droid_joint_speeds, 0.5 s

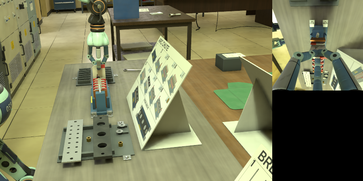R joints -8 24 105 -4 47 41, 454 56 135, -5 -4 -100, 86 -51 -2, 0, tips 0 -7 145, 5 2 145, -10 6 146. Torso joints 283. Base. Camera 448 -1238 530, 12 92 -37, 99 -14 -3

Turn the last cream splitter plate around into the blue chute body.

[0.00, 0.05, 0.01, 0.00, -0.06, 0.01, 0.92, 0.000, 0.000, 0.000, 0.000, 0.000, 0.000, 0.000, 0.000, 0.000, 0.000, 0.000, 0.000, 0.000]
